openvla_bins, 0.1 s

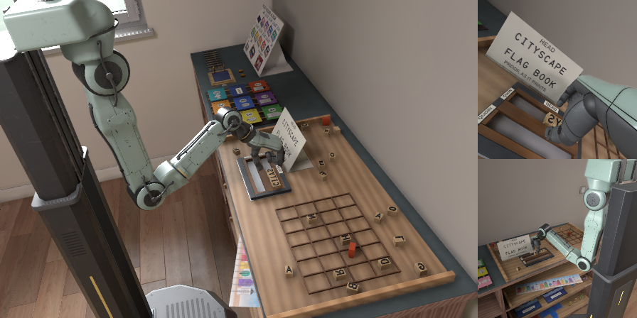R 111 19 1491, 11 80 59, 98 -20 8, 33, tips 20 21 148, 19 94 149, 8 52 85, -13 49 76. Base. Camera 1802, -12 -80 -58

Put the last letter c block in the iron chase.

128 113 120 128 128 128 70 128 128 128 128 128 128 128 128 129 128 128 128 128 128 128
